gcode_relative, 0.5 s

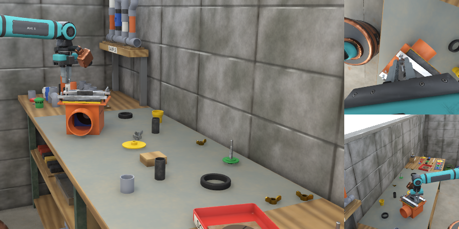R 476 450 224, 1 0 -100, 66 75 0, 17. Camera 780 -1530 547, 9 97 -24, 100 -9 2

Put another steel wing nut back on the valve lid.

G91 G1 X-1.6 Y0.4 Z-21.2 A0.0 B0.0 C0.0 S0.0
